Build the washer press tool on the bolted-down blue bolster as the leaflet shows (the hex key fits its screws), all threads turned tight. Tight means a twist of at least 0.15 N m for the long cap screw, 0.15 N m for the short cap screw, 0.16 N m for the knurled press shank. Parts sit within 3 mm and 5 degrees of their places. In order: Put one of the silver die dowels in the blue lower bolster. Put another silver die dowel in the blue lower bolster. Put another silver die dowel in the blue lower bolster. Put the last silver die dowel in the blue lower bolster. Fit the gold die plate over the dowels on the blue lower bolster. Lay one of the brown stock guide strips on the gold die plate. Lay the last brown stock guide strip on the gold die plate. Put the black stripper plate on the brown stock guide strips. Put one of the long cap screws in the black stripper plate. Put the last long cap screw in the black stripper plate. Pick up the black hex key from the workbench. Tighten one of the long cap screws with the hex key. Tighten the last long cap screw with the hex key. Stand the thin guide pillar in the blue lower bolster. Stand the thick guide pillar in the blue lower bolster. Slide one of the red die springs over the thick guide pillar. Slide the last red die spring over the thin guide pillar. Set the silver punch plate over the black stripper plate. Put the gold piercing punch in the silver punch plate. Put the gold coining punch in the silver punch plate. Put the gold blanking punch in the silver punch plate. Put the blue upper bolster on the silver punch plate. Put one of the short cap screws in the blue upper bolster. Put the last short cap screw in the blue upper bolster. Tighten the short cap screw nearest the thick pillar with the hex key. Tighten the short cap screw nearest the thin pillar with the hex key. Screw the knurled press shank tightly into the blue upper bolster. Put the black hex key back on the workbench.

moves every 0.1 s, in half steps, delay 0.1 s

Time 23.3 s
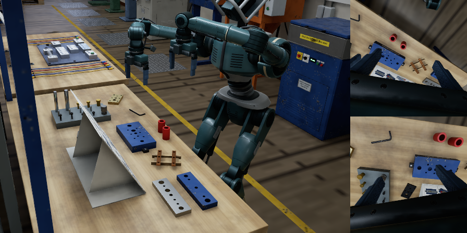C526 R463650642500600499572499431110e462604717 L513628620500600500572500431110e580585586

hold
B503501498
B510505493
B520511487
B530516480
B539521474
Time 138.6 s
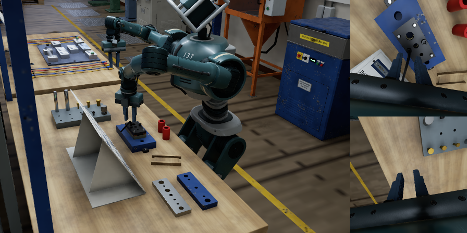C526 R430648685500600500410500456022e470619744 L459681602502600506594500467026e487593537

L500514500
hold
hold
L500500500500500500474
hold
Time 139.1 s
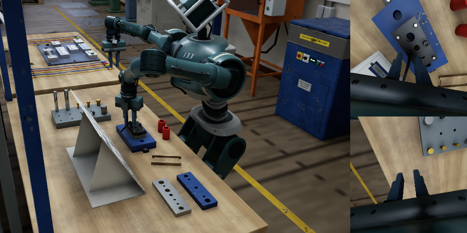C526 R430648685500600500410500456022e470619744 L459684601502600506594500467024e487594537

hold
hold
hold
hold
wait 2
L500500502500528500500
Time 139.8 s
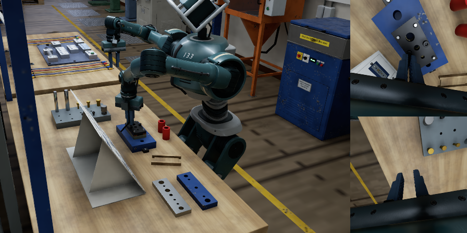C526 R430648685500600500410500456022e470619744 L459684601502600506594500467005e487594537

L498500502500554500500
L498500502500558500500
L498502502500548500500
L498502502500530500500
hold
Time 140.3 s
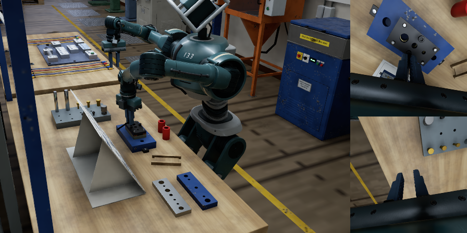C526 R430648685500600500410500456022e470619744 L459684602503600504575500433007e486597537

hold
L498502500502490498500
L498502500502478498500
L498502498500472500500e502490502
L500500498498474500500
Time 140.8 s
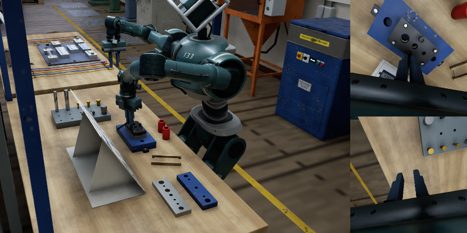C526 R430648685500600500410500456022e470619744 L459684602503600505582500443006e486596537

L500498498498482500500
L500494498500488500500
L500492498500492500500
L500492498500492500500
hold
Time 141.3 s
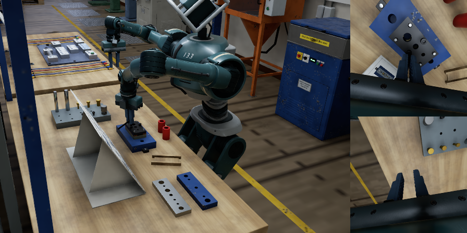C526 R430648685500600500410500456022e470619744 L459682602503600505588500452005e487595537

L500498500
hold
hold
L500482500
L504464503
L515450508498504502500
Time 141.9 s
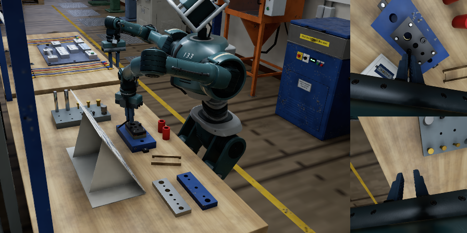C526 R430648685500600500410500456022e470619744 L459679602503600506588500453005e488593537

L526450514495508503500
L538468520493510503500
L543492522493512503500
L530514516493510503500e492490525
L515524508e491500519
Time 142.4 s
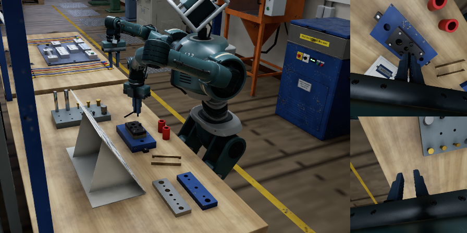C526 R430648685500600500410500456022e470619744 L468673606500600500584500446005e489586541

L504518503e495504507
L502508500e498502502
hold
hold
L500508500
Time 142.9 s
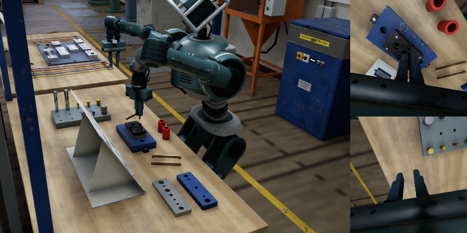C526 R430648685500600500410500456022e470618744 L469675606500600500584500445005e488587542

L500518500
L500522500
L500518500
L500514500
L500512500
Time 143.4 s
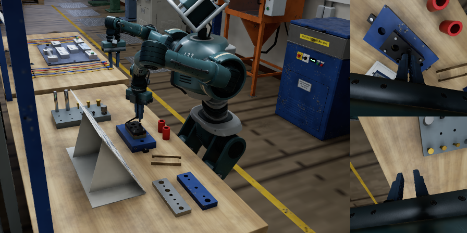C526 R430648685500600500410500456022e470618744 L469680606500600500584500445005e487589542

L500516502
L500518502
L500514500
L500514500502500498500
hold
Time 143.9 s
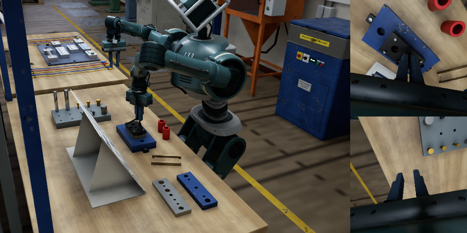C526 R430648685500600500410500456022e470618744 L468681607500600500584500445005e486590543

hold
L500498500
L500484500
L500470500
L500466500
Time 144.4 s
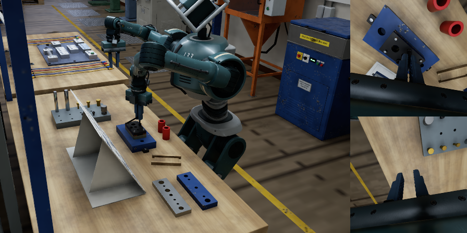C526 R430648685500600500410500456022e470619744 L468678607500600501584500445005e487589542

L500478500
hold
hold
hold
L500516500
L502528500498500502500
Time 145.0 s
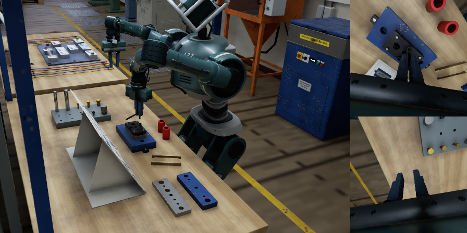C526 R430648685500600500410500456022e470618744 L468676607500600501584500445005e487588541

L500526500
L500516500
L500516500
L500518500
L500512500
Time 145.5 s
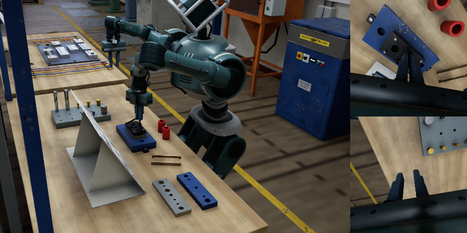C526 R430648685500600500410500456022e470618744 L469681607500600500584500445005e486590543

L500512500
hold
hold
L500496500e504492503
L500482500
L500468502
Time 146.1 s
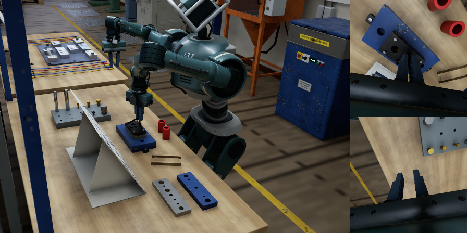C526 R430649685500600500410500456022e470619744 L468681607499600500584500445005e487589543

L500464500
L500478498
hold
hold
L500510502500502500500
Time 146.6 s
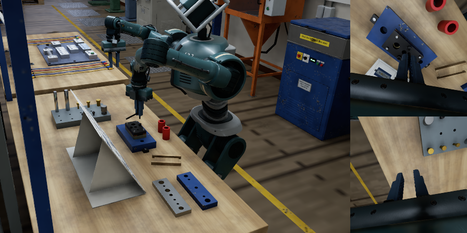C526 R430648685500600500410500456022e470619744 L469675607500600500584500445005e488587542

L502518502
L502520502500502498500
L502518502500502498500
L500516500
L500514500
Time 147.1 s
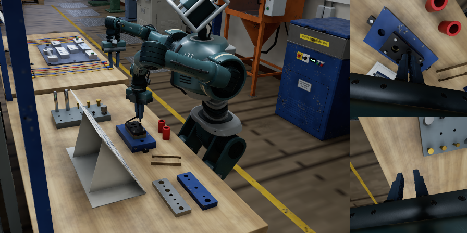C526 R430648685500600500410500456022e470619744 L469680607501600500583499444005e486589543

L500516500
L500518500
L500512500
hold
hold
L500498500
